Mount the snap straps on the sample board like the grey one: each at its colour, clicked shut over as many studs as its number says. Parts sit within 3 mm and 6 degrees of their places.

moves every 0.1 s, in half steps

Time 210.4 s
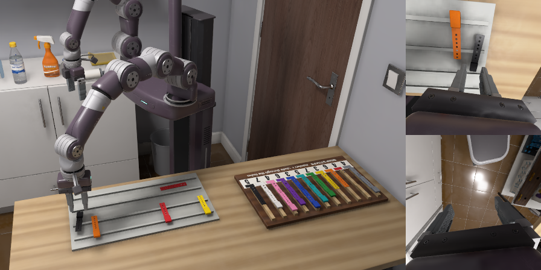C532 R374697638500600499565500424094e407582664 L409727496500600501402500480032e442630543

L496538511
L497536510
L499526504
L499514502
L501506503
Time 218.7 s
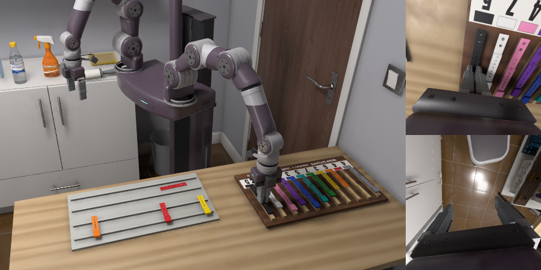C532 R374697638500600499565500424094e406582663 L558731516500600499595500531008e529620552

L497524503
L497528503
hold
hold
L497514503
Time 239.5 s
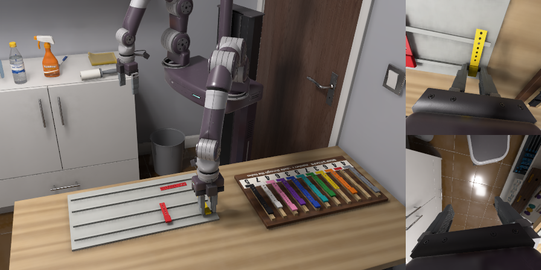C532 R426697655500600499565500424094e458582681 L512733505503600492595500531019e521623554

hold
hold
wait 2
L501482503
L505464504
L525454506
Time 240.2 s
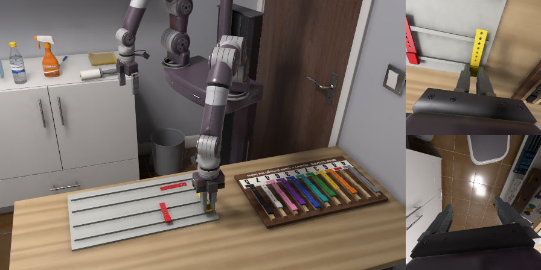C532 R426697655500600500565500424094e458582680 L512729505503600492595500531019e521621555

L551456510
L584468514
L606484517
L617494517
L617498517
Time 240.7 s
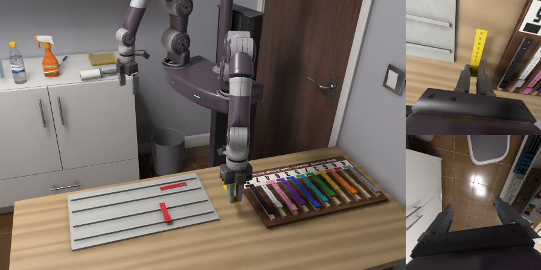C532 R426697655500600499565500424094e458582680 L536724508502600492595501531019e534613558

L616500519
L617500521
L618498519
L618498519
L618498519
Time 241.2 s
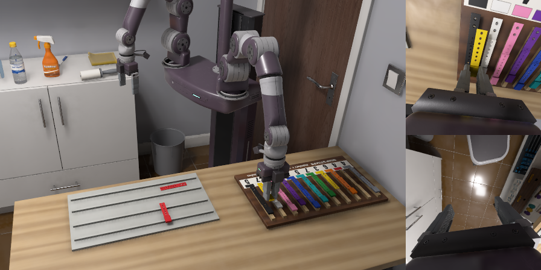C532 R426697655500600499565500424094e458582680 L566724513502600492595501531019e552613560

L618498519
L618500519
L618500519
L616498519
L618498519
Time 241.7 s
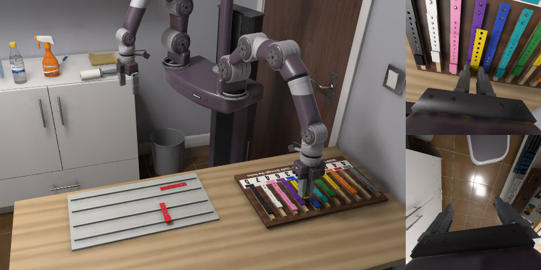C532 R426697655500600499565500424094e458582680 L597724517501600492595501531019e569616564

L618498519
L618500519
L614500518
L610500517
L592502513
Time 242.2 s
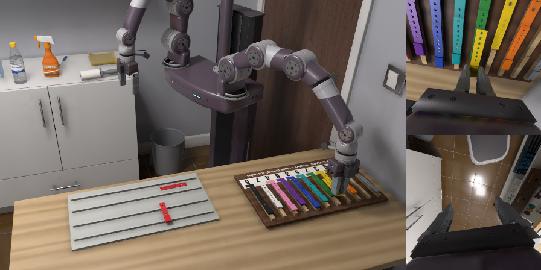C532 R426697655500600499565500424094e458582680 L626724522501600492595501531019e585626568

L570504512
L540506507
L518506504
L504504501
hold
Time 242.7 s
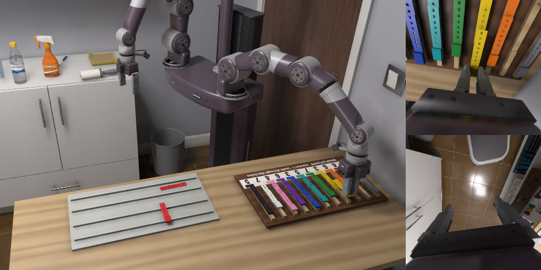C532 R426697655500600499565500424094e458582680 L634726523502600492595501531019e590632569

hold
hold
hold
hold
hold
L497498501
L496498501
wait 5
L499498502
hold
hold
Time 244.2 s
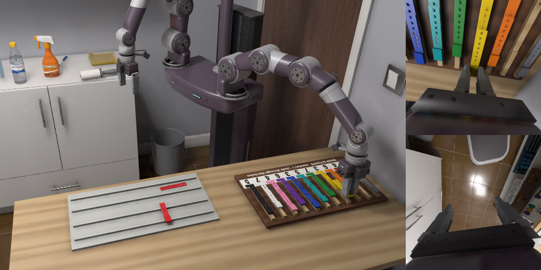C532 R426697655500600499565500424094e458582680 L633726523502600492595501531019e590632569

L499508502
L499516502
L499518502503500499500
L499516502
L497510501
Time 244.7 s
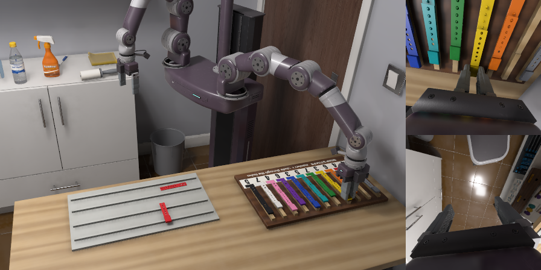C532 R426697655500600499565500424094e458582680 L633730523502600493595500531019e590635568

L497502501498500499510
L497500501500500500509
L499498502
L499498502
hold
hold
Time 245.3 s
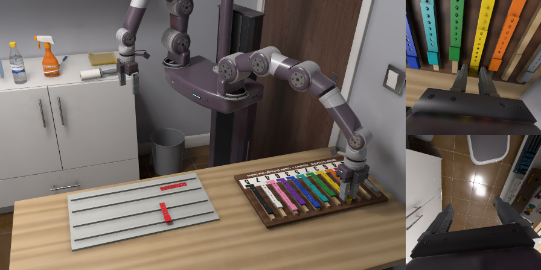C532 R426697655500600499565500424094e458582680 L633731523502600493595500531028e591636568

hold
L497488501
L496478505
L493480523502500501500
L486490544507500504481
L483496553509500505500
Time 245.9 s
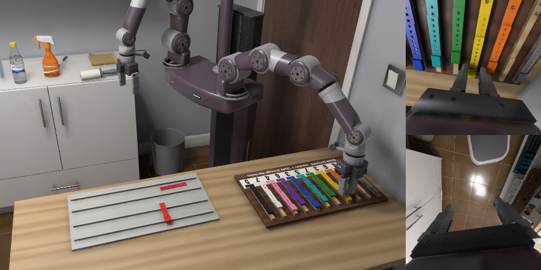C532 R426697655500600499565500424094e458582680 L632728527501600495595500531019e590631570

L482500549510500503500
L486504537506500502500
L490506524504500501500
L496506513
L498506506502500501500
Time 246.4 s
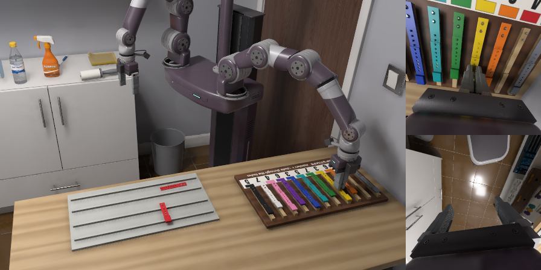C532 R426697655500600499565500424094e458582680 L629729536500600500595500531008e590628572

L497512501
L497518501
L497522503
L497528503
L497532503
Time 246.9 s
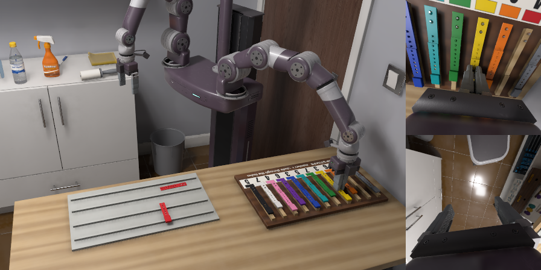C532 R426697655500600499565500424094e458582680 L629731536500600500595500531008e590630572

L495532503
hold
hold
L495516503
L492500504
L482478505499504502500
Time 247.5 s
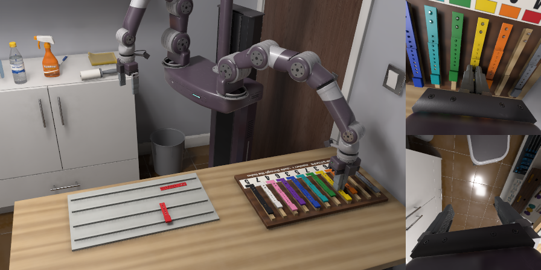C532 R426697655500600499565500424094e458582680 L629731536500600500595500531008e590629572

L463460505499510502503
L432456503500520500500
L405470503500528500500
L390486502500532500500
L386496501500534500500
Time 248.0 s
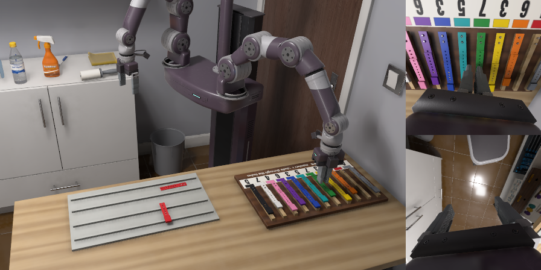C532 R426697655500600499565500424094e458582681 L610724537500600500599500513011e580615572

L386500503500534500500
L386500503501534503500
L386498503501534503500
L386498503499534502500
L383500504499534502500
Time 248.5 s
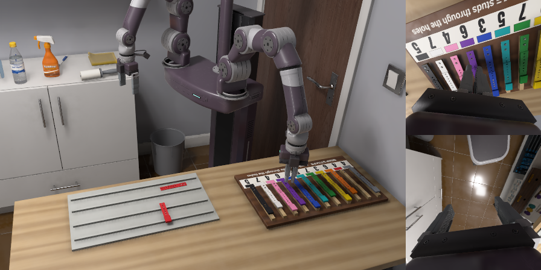C532 R426697655500600500565500424094e458582680 L581724537500600500598500482011e564608570

L384500502500534500500
L384498502500534500500
L386498503499536502500
L386498503499536502500
L386500503499534502500
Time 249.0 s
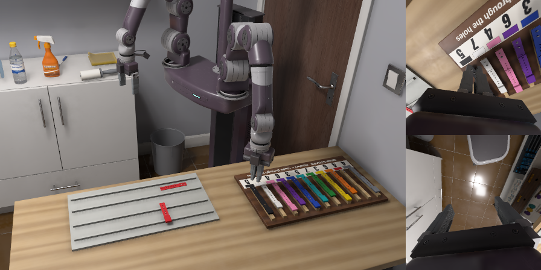C532 R426697655500600500565500424094e458582680 L552724538501600500588499453011e546604569

L385500505501534503500
L383498504501534503500
L383498504499534502500
L384498502499534504500
L384498502499534504500
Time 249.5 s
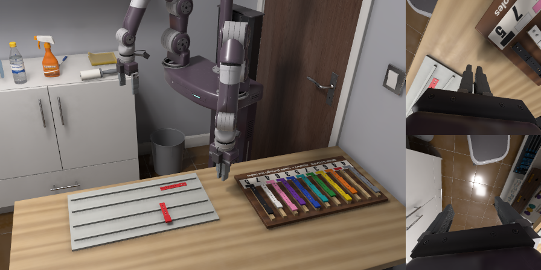C532 R426697655500600500565500424094e458582680 L522724539501600500570500428011e527604569

L383498504499534502500
L383498504499534502500
L385500505501534503500
L390500502501534503500
L398506503499532502500
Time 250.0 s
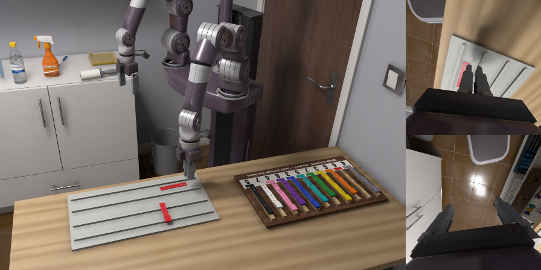C532 R426697655500600500565500424094e458582680 L493724539501600501545500411011e509607571

L425516503499522502500
L455526502499512502500
L481524500499506504500
L494514500
L499504502
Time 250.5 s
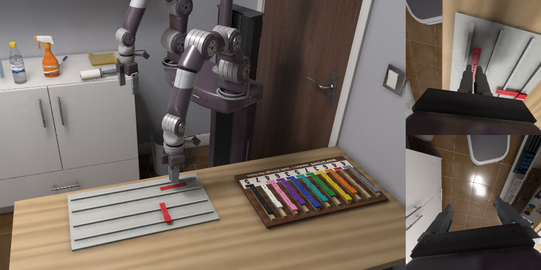C532 R426697655500600499565500424094e458582681 L482730540500600500534500406011e502613570

L499500502500500500500
hold
hold
hold
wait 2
L504500501
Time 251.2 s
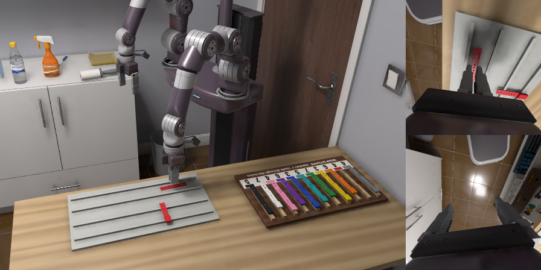C532 R426697655500600499565500424094e458582681 L482730540500600500534500406011e502613570

hold
hold
hold
L508508502
L511520504
L510524503
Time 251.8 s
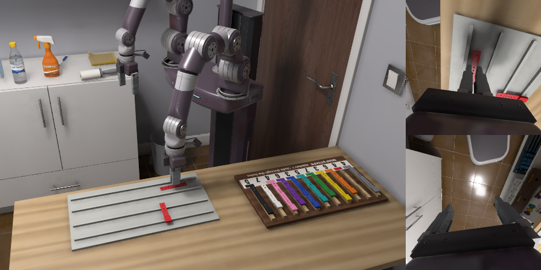C532 R426697655500600499565500424094e458582681 L484732540500600500535500406011e502614569

L504520501
L502512501
L501506503
L501502503
hold
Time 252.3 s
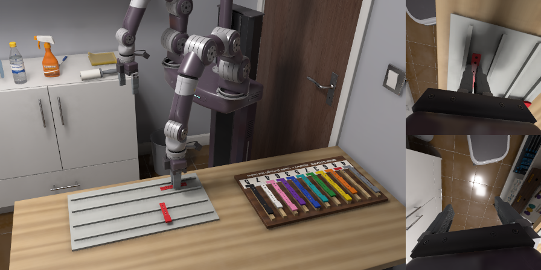C532 R426697655500600499565500424094e458582680 L484735540500600500535500406011e502617568

hold
L501502503500500500489
hold
hold
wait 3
L501486503
